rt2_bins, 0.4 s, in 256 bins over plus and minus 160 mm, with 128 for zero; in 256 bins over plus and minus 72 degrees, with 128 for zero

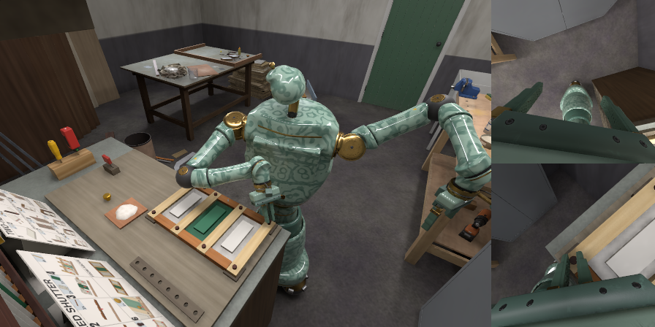R 347 4 74, 34 36 -87, 71 -70 -1, 14. L 283 538 217, 0 0 -100, 70 -71 0, 110. Base. Camera 978 119 827, -75 -26 -61, -34 94 1

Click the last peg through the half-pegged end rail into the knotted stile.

0 128 128 122 128 128 128 240 128 128 128 128 128 128 0 128 128 128
